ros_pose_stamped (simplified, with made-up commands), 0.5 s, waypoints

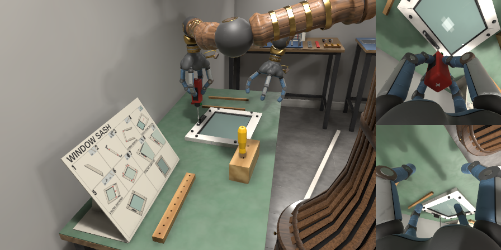R 408 -311 79, 23 20 -95, 6 97 22, 149, tips 0 -84 179, 85 0 179, 0 84 179, -84 0 179. L 711 -41 194, -3 1 -100, -99 11 3, 35, tips 0 27 178, 28 1 179, 1 -28 178, -27 -1 178. Base. Camera 442 1147 653, 23 -86 -46, -97 -23 -6
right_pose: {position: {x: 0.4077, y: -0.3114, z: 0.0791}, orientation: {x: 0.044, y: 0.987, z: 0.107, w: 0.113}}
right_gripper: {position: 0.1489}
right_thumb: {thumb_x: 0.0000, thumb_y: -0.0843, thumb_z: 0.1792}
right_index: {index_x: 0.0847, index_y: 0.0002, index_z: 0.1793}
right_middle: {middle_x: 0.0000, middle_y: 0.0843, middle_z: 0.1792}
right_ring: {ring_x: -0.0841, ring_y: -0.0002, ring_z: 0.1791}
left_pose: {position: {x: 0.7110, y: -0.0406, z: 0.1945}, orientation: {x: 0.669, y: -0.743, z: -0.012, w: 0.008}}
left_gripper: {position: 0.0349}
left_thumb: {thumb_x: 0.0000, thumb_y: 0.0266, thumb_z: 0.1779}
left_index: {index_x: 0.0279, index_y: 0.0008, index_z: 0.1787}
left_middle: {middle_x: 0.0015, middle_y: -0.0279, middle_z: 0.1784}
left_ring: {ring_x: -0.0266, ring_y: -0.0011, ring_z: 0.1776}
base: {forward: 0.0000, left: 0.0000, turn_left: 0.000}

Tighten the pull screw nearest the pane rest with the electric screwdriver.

right_pose: {position: {x: 0.4076, y: -0.3114, z: 0.0792}, orientation: {x: 0.044, y: 0.987, z: 0.107, w: 0.113}}
right_gripper: {position: 0.1493}
right_thumb: {thumb_x: 0.0000, thumb_y: -0.0844, thumb_z: 0.1792}
right_index: {index_x: 0.0851, index_y: 0.0002, index_z: 0.1792}
right_middle: {middle_x: 0.0000, middle_y: 0.0845, middle_z: 0.1792}
right_ring: {ring_x: -0.0845, ring_y: -0.0002, ring_z: 0.1791}
left_pose: {position: {x: 0.7105, y: -0.0430, z: 0.2125}, orientation: {x: 0.669, y: -0.743, z: -0.012, w: 0.008}}
left_gripper: {position: 0.0198}
left_thumb: {thumb_x: -0.0010, thumb_y: -0.0014, thumb_z: 0.1609}
left_index: {index_x: -0.0141, index_y: -0.0012, index_z: 0.1506}
left_middle: {middle_x: -0.0005, middle_y: 0.0121, middle_z: 0.1514}
left_ring: {ring_x: 0.0114, ring_y: 0.0009, ring_z: 0.1516}
